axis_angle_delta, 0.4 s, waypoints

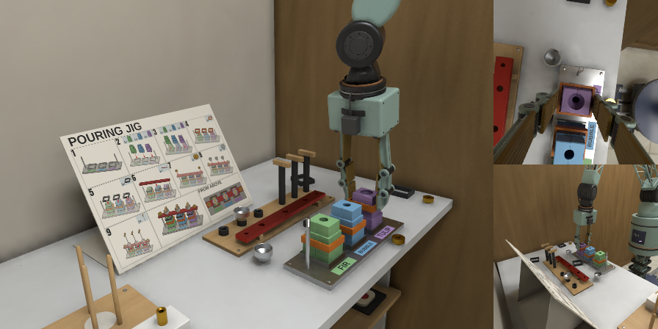R 703 -73 95, 0 -17 -98, -100 0 0, 64. Camera 323 697 456, 66 -68 -32, -72 -69 -3

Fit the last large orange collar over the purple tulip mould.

position: 0.0 0.0 -0.9; rotation: 0.67 -0.50 -0.54 0.4; gripper: 5.6
